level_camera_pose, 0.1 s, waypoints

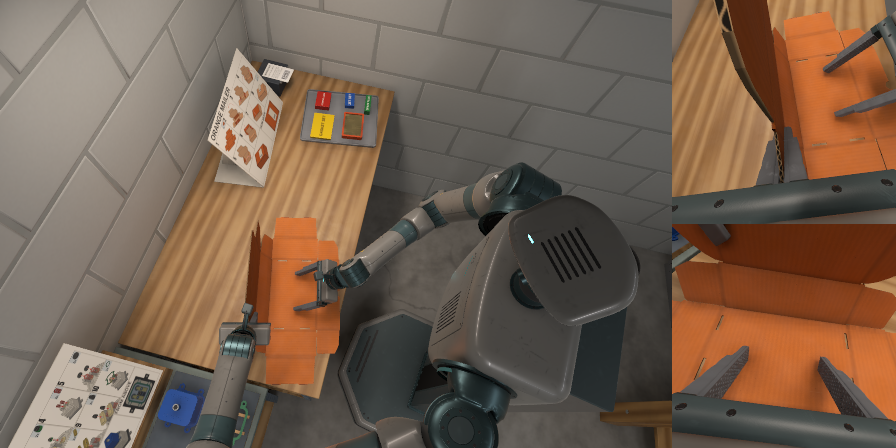R -72 1309 370, -66 75 0, 0 0 100, 110. L -201 1209 260, -3 87 50, 100 3 1, 3. Base. Camera 1329, 4 90 43, 100 -4 0
R482827343434575500500500600110 L450802315497587550600503501003 B500500500

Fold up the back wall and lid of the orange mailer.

R482830343435576500500500600110 L470804315479584550597525500000
